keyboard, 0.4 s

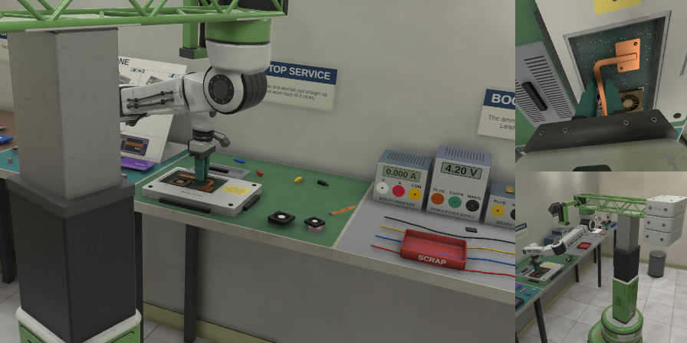R -141 660 1701, -1 100 -1, -38 -1 -92, 20. Base. Camera 696, 2 35 94, 100 -6 0

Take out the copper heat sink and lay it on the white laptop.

> f11 w1
